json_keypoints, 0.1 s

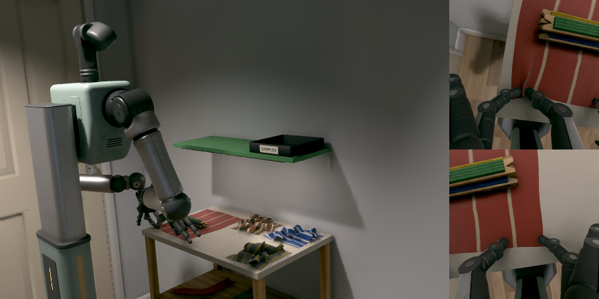R 365 -38 19, 35 -2 -93, -8 -100 -1, 50, tips 0 -36 145, 23 103 129, 0 31 147, -23 102 129. L 365 143 18, 35 -2 -94, 11 -99 6, 4, tips 0 10 144, 23 -101 130, 0 -12 145, -23 -100 131. Base. Camera -726 -1553 701, 66 73 -18, 74 -68 -6
{"right": {"points": [322.0, -35.4, 131.2, 367.4, -3.1, 19.3, 361.7, -72.7, 18.8], "thumb": [0.0, -36.4, 145.2], "index": [23.0, 102.6, 129.2], "middle": [0.0, 31.1, 147.0], "ring": [-23.0, 102.3, 129.3]}, "left": {"points": [323.7, 144.9, 130.1, 366.7, 131.1, 18.2, 363.9, 155.0, 16.8], "thumb": [0.0, 10.2, 144.2], "index": [23.0, -101.3, 130.5], "middle": [0.0, -11.6, 145.4], "ring": [-23.0, -100.3, 130.7]}, "base": [0.0, 0.0, 0.000]}

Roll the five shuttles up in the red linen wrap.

{"right": {"points": [322.4, -30.5, 134.2, 367.8, 1.6, 22.7, 362.4, -65.3, 21.4], "thumb": [0.0, -36.7, 145.2], "index": [23.0, 102.9, 129.1], "middle": [0.0, 29.4, 146.5], "ring": [-23.0, 102.8, 129.7]}, "left": {"points": [324.0, 145.1, 128.7, 367.0, 130.2, 16.9, 364.0, 156.5, 15.4], "thumb": [0.0, 10.6, 144.4], "index": [23.0, -100.6, 130.6], "middle": [0.0, -12.9, 146.0], "ring": [-23.0, -99.6, 131.4]}}
